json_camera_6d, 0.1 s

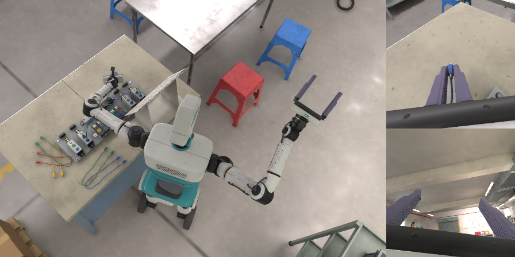R 581 -185 1420, 54 -81 -25, 84 53 11, 128. L -548 -382 2278, -15 -40 90, 99 -11 12, 14. Base. Camera 1995, 10 -43 -90
{"right": {"position": [0.581, -0.185, 1.420], "rotation": [-0.045, 0.266, -0.963, 0.843, 0.527, 0.106], "gripper": 0.128}, "left": {"position": [-0.548, -0.382, 2.278], "rotation": [-0.048, -0.909, -0.414, 0.987, -0.105, 0.118], "gripper": 0.014}, "base": [0.000, 0.000, 0.000]}

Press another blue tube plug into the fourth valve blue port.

{"right": {"position": [0.581, -0.185, 1.420], "rotation": [-0.045, 0.265, -0.963, 0.844, 0.527, 0.106], "gripper": 0.128}, "left": {"position": [-0.576, -0.373, 2.237], "rotation": [-0.222, -0.909, -0.352, 0.946, -0.288, 0.147], "gripper": 0.000}, "base": [0.000, 0.000, 0.000]}
